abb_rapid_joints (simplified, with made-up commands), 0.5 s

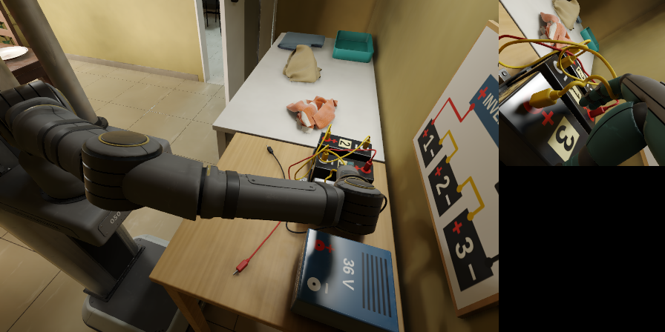R joints 22 83 67 46 -12 60 -96, 629 173 127, 18 30 -93, -4 95 30, 81, tips 13 -10 103, 18 82 105, 4 90 105. Torso joints 581. Base. Camera 532 -217 545, -22 67 -71, 95 32 2
MoveAbsJ [21.5,83.1,67.2,46.0,-12.3,59.5,-95.7], v10, fine, tool0;
g_MoveTo 80.6;
Set_thumb [12.7,-10.2,103.0];
Set_index [17.6,81.8,105.1];
Set_middle [3.9,89.9,104.7];
Set_torso [581.3];
Set_base [0.0,0.0,0.0];

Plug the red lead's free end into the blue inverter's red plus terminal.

MoveAbsJ [19.6,86.7,66.5,44.7,-12.4,56.7,-97.9], v60, fine, tool0;
Set_thumb [12.8,-9.9,103.5];
Set_index [17.6,76.5,106.7];
Set_middle [4.0,89.8,104.7];
